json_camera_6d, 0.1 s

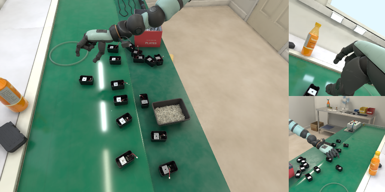R -236 -164 648, -55 66 51, -82 -33 -46, 34, tips 15 13 125, 23 80 126, 5 44 74, -11 40 66, -27 38 60. Base. Camera 1331, 5 -58 -81
{"arm": {"position": [-0.236, -0.164, 0.648], "rotation": [0.141, 0.675, -0.724, -0.823, -0.327, -0.465], "gripper": 0.034, "thumb": [0.015, 0.013, 0.125], "index": [0.023, 0.080, 0.126], "middle": [0.005, 0.044, 0.074], "ring": [-0.011, 0.040, 0.066], "little": [-0.027, 0.038, 0.060]}, "base": [0.000, 0.000, 0.000]}

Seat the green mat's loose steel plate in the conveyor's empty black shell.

{"arm": {"position": [-0.217, -0.177, 0.643], "rotation": [0.219, 0.663, -0.716, -0.695, -0.409, -0.592], "gripper": 0.037, "thumb": [0.015, 0.010, 0.125], "index": [0.024, 0.082, 0.126], "middle": [0.005, 0.044, 0.074], "ring": [-0.011, 0.040, 0.066], "little": [-0.027, 0.038, 0.060]}, "base": [0.000, 0.000, 0.000]}
